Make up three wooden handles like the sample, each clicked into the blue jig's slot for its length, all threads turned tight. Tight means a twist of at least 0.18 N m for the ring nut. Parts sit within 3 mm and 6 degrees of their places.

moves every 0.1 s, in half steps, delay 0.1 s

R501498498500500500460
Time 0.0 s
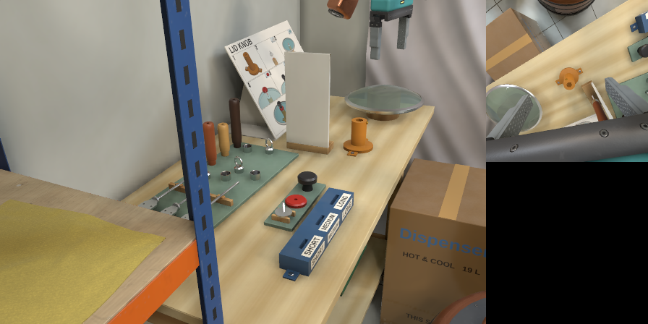C526 R582568526500600500428500430110

R488502492499494502460
R470510482500486506460
R443520469500476513460
R421528457498468518464
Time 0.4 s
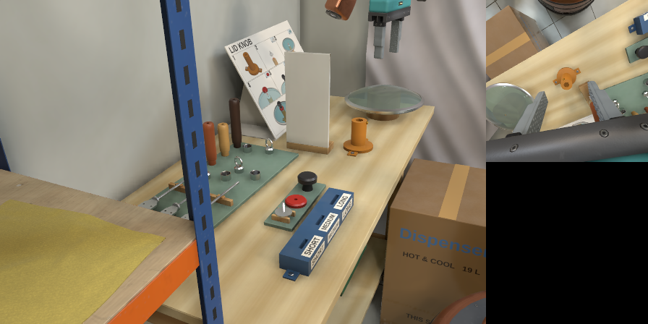C526 R580569525499600500431499428051

R405534450499460523500
R396536445498456525500
R392536444498454527500
R391538441498454527500
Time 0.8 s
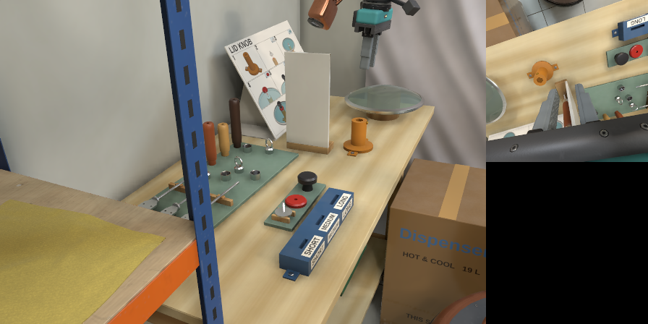C526 R564575517487599497450491414026

R393538442496454526500
R391538439496454526500
R391538439496454524500
R391538439498454527500
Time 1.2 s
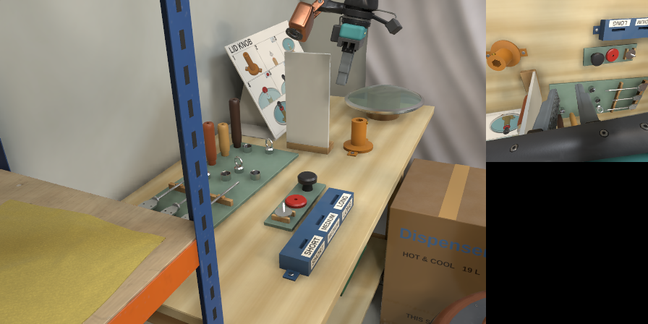C526 R547581508476597491474484405026

R393536442498456527500
R393536440498456527500
R393536440498454527500
R393538440496454526500
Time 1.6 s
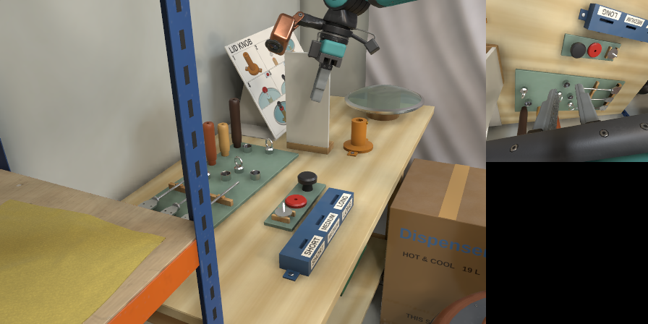C526 R531587499467593483500482402026

R393536440496454526500
R393536440496454526500
R395536441498454525500
R396536439498454525500
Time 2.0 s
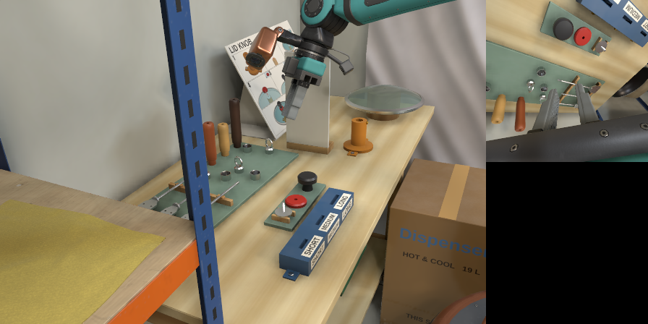C526 R515593490460588472526482405026

R396536439498454527500
R396536439496454526500
R396536439496454526500
R397536441496454526500
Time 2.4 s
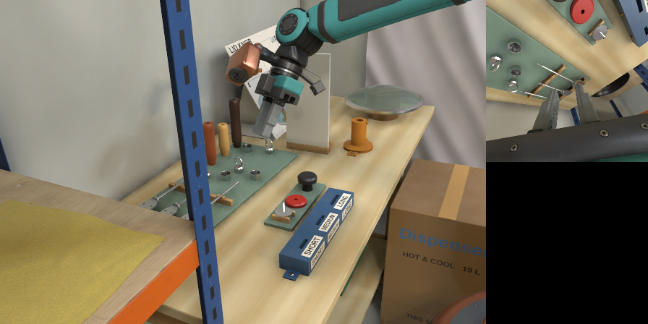C526 R501598482458583463547485413026

R398536439498454527500
R397536441498454527500
R398536439498454525500
R400538440496454524500
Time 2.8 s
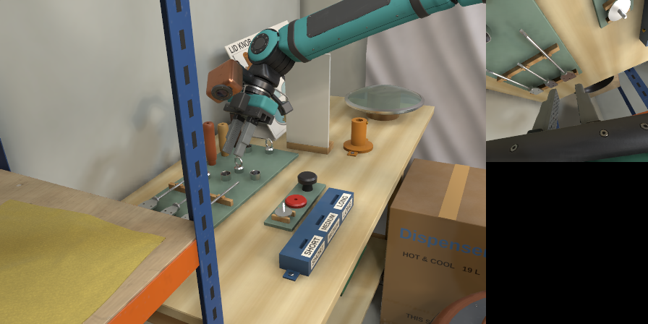C526 R483605472458576450571493430026

R412548446497462522500
R433560455497472516500
R459556470499484510500
R480536483498492506500
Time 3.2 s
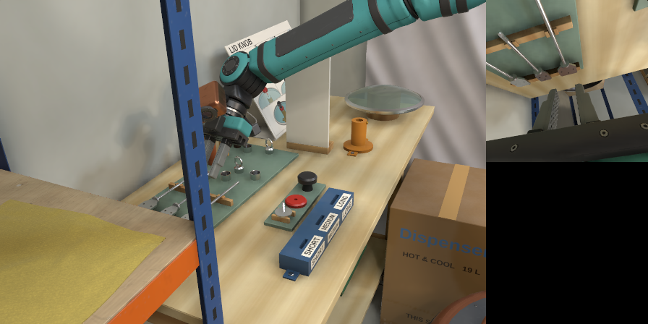C526 R471613464461571442582499443026

hold
hold
hold
hold
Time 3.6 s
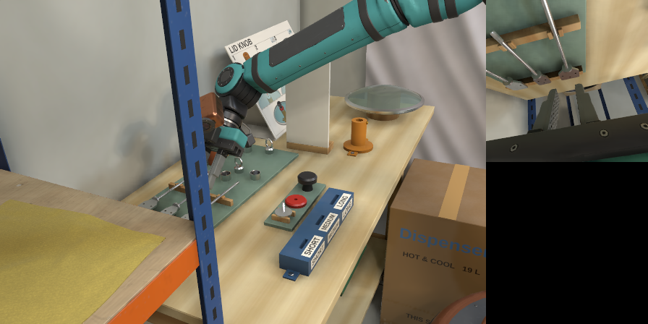C526 R470615463461571441583500445026

hold
hold
R504494499
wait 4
R502520494
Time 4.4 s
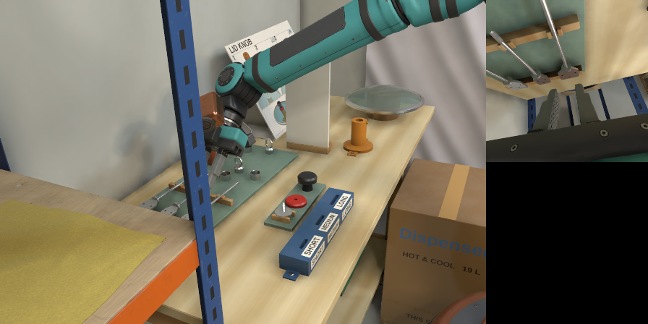C526 R470615463461571441583500445026

R499542489
R499564485500498500500
R497572484
R498564487
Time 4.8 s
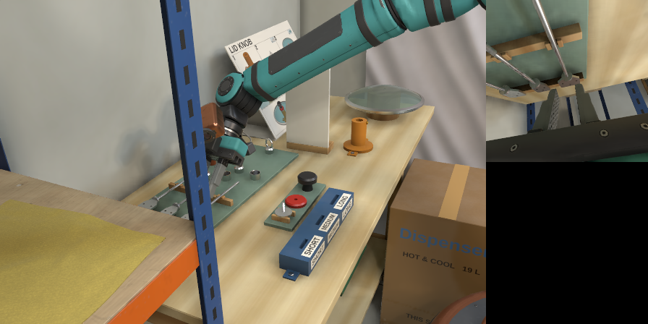C526 R470623461461571441584500445026

R499552491
R502530494
hold
hold
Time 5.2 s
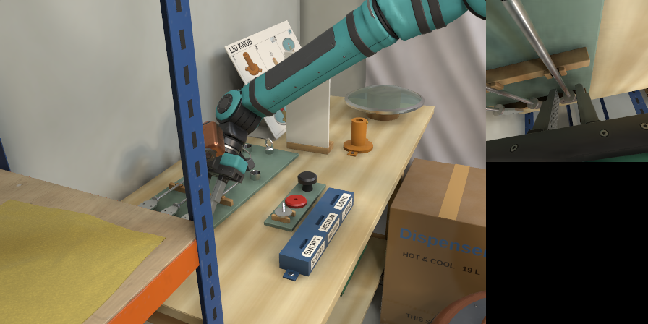C526 R469630460461571441584500445026

R503500499500500500474
hold
hold
hold
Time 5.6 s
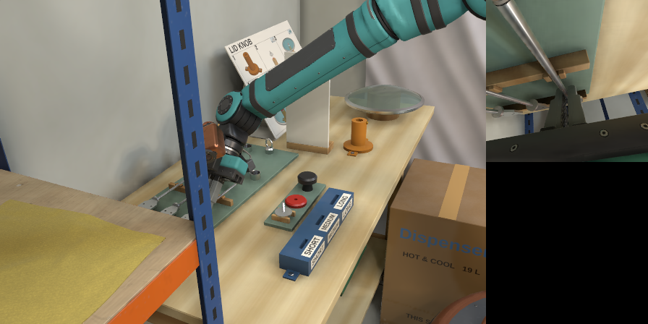C526 R470630460461571441584500445004

R502492501
R504466499504498501500
R510438501508496502500
R523424501517488506500
R537424502529478507500
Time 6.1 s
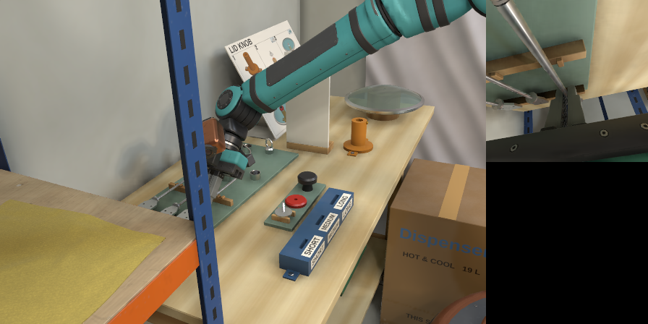C526 R470624460462572442585502447004

R546434500537472510500
R550440502541468509500
R552442502541468509500
R551442504543468510500
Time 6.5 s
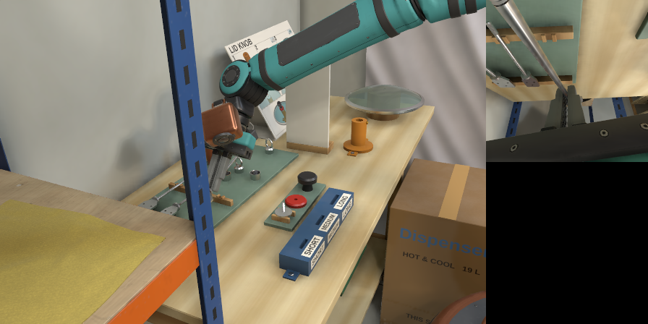C526 R476616460465580451591515460004

R551442504543468510500
R549442504543468510500
R551442504543468510500
R551446504543468510500
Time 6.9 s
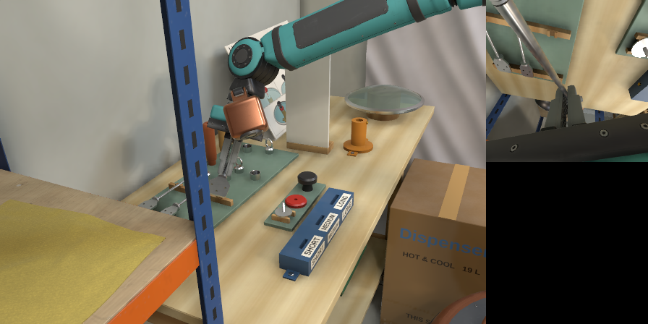C526 R484607461468588464595526481004

R556452503543468510500
R558458502543468510500
R563468502543468510500
R566476503543468510500
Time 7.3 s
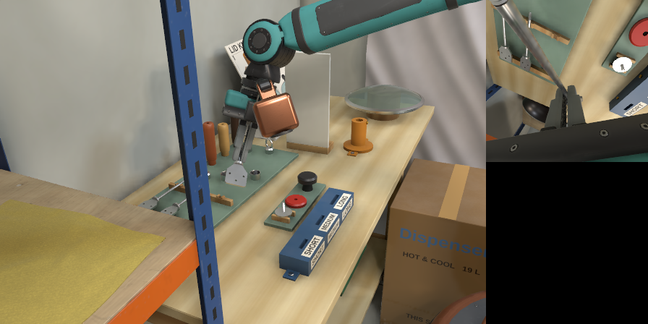C526 R493600462468593482594534507004

R571484502543468510500
R573488503543468510500
R575492501543470510500
R575496501543470510500
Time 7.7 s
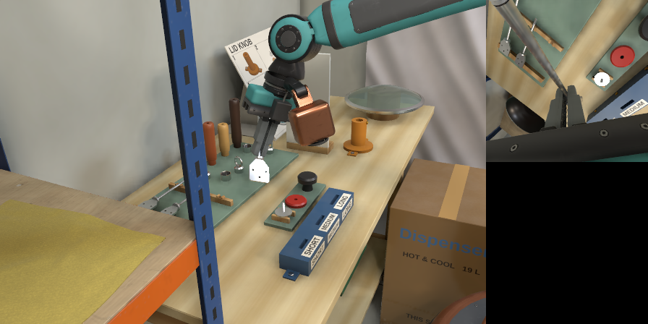C526 R504598462464593497589535531004

R575498501543468510500
R573498501543468510500
R573500501543468510500
R571502500543468510500
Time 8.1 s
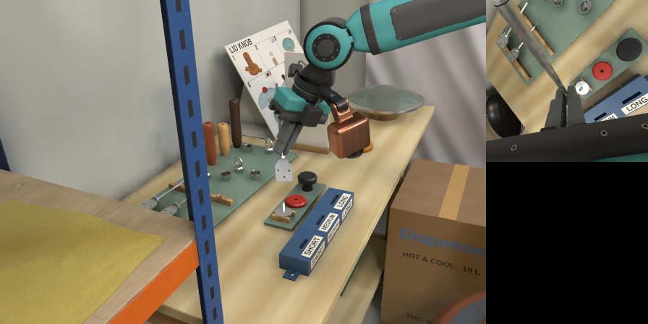C526 R513598463459591510581531550004

R571508500543468510500
R571510500543468510500
R572514498543470510500
R570516498543470510500
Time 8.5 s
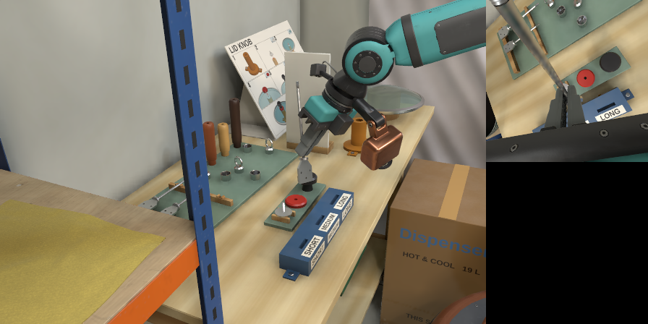C526 R525600463450583524568520571004

R568518497541470509500
R566520496541468509500
R558532496535472507500
R547542497529478507500
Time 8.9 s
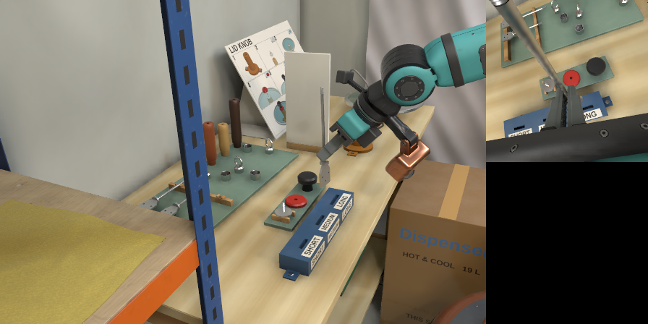C526 R534603463443576532556508583004

R530536497
R515524499
hold
hold
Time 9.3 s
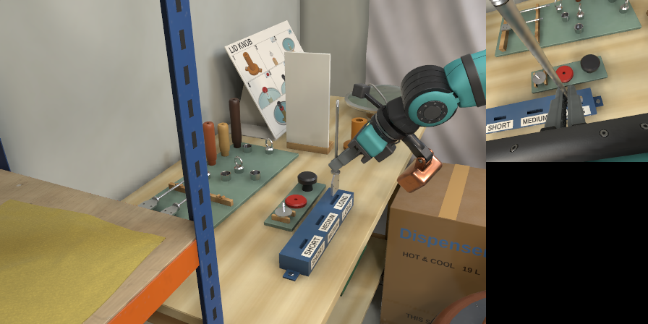C526 R539608463438571534549501587004

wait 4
R501498498
hold
hold
R499508497502500501500
R497516497
R497522497
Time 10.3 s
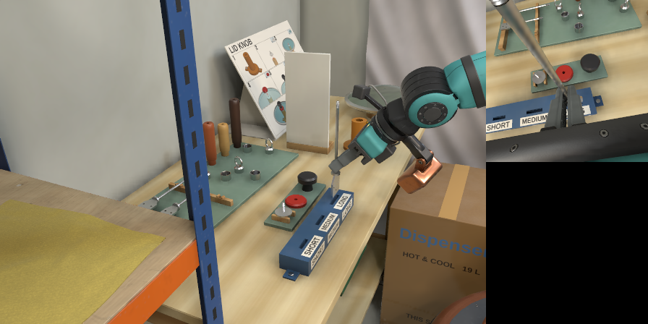C526 R539609462438571535549500587004

R499522497501500498500
R501520498
R501518498
hold
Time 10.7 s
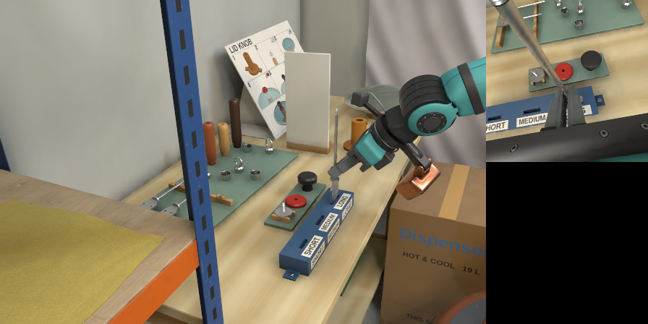C526 R538613462439571535549500587004

hold
hold
hold
R501514498
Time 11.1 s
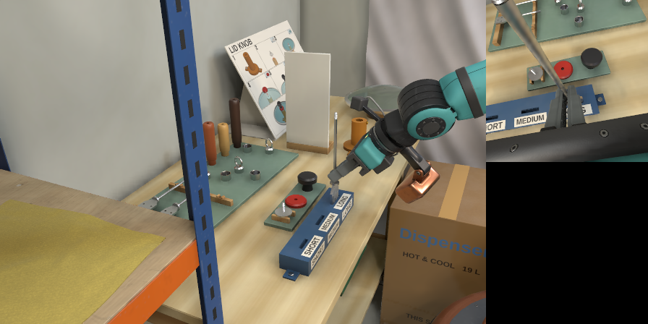C526 R538614462439571535549500587004

R501528498
R501536498
R501534498
R501528498
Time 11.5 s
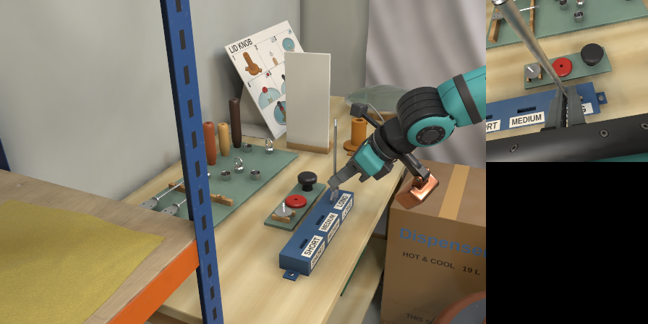C526 R538618462439571535549500587004

R501526498
R500528500
hold
hold
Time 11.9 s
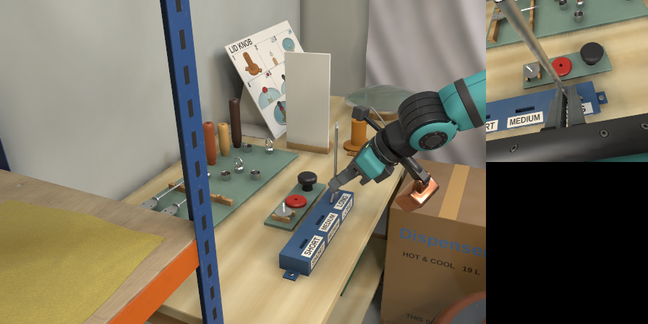C526 R538619462437569536549500587004

hold
R498510499
R499498497
R499494497
hold
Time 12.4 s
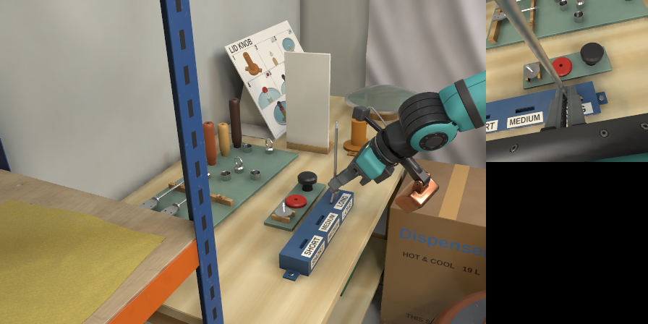C526 R538619462437569536549500587004

hold
hold
hold
R498496499500500500522
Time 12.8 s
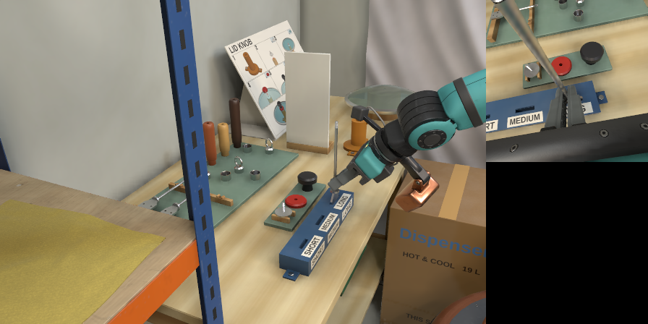C526 R538619462438571535550500587004

R501494498
R508472494
R516442490498500499516
R521410488493506502500
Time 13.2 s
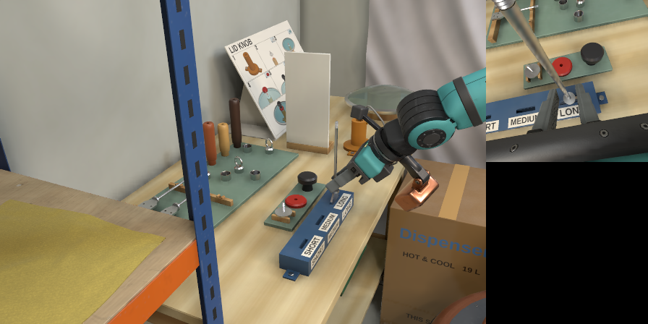C526 R539617462438570535550500587037

R521390488486514504500
R516390490479524508500
R509394492472532510500
R506402496467536512500
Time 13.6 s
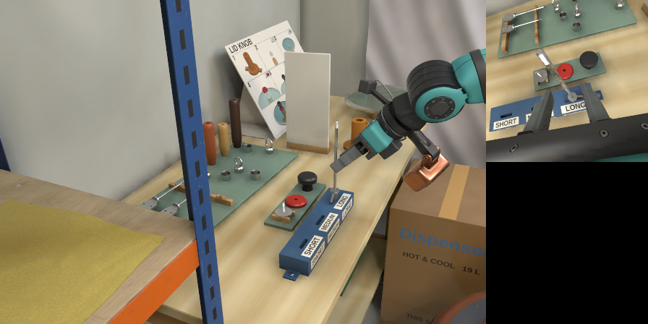C526 R541602460440572535556507583042

R501406496464538513500
R503408499464538513500
R501410498464538513500
R499412502465538512500
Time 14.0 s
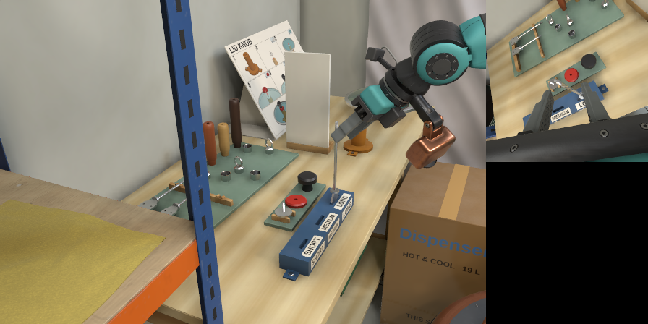C526 R542587460442574533570525567042

R495416503465538512500
R488424511465540512500
R481436519466540514500
R471452531466540514500
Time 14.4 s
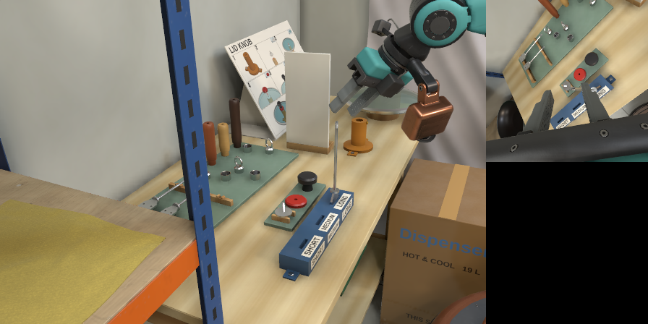C526 R541575461444577530580541545042

R462466538467540512500
R453478548467538512500
R446488556467540512500
R442494561467540512500
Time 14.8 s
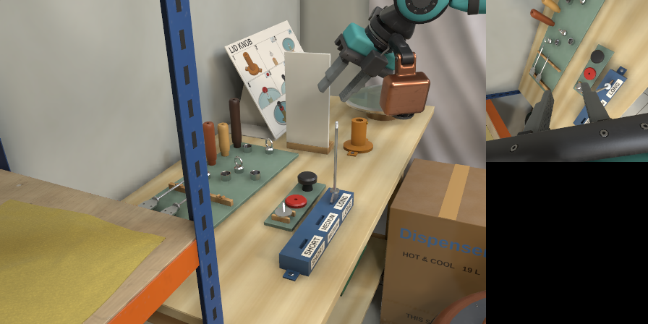C526 R535570467445579528583552519042

R441498565467540512500
R441498565467540512500
R441498565467540512500
R439498564467540512500
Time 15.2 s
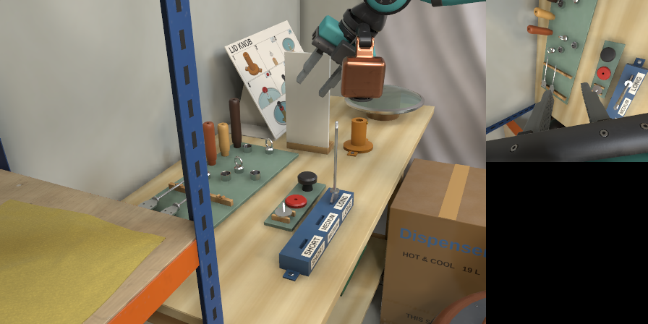C526 R526570476446580525581558491042

R439500564467540512500
R439498564467540512500
R441498565467540512500
R441498565467542510500
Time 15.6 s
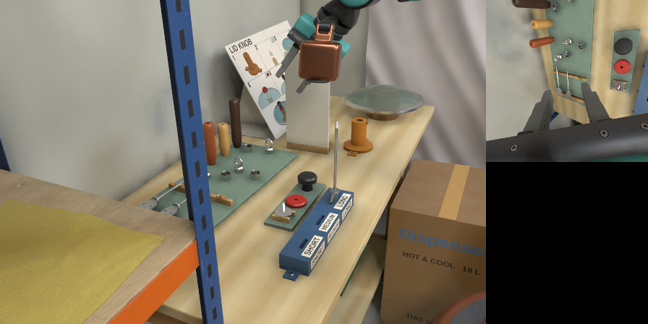C526 R518570485446581522574558467042

R442502563467542510500
R446508556467542510500
R452518552467540510500
R461528542467540512500
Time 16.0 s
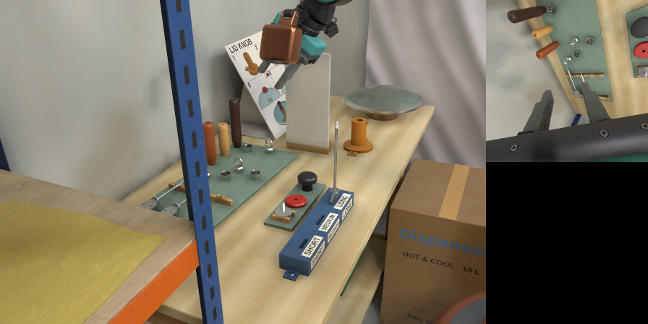C526 R507570496446582519559552438042

R470542532467540510500
R481556521467542510500
R490570511467542510500
R496580505467542510500
